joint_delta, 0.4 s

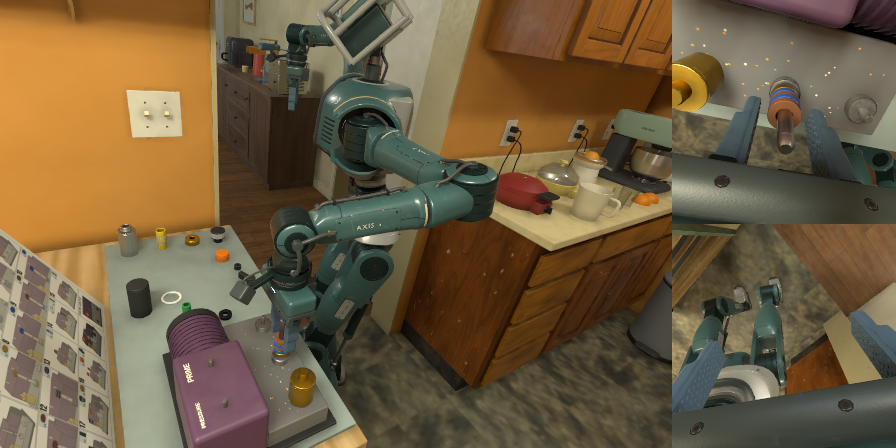R joints -1 123 35 136 -44 86 -125, 252 -243 345, 0 0 -100, 0 -100 0, 110. L joints 86 123 -98 109 88 -79 16, 179 592 119, 0 0 -100, 50 -87 0, 40. Torso joints 464. Base. Camera 157 1067 604, -8 -88 -47, -99 1 13

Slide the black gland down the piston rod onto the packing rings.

L496505532505511473499501
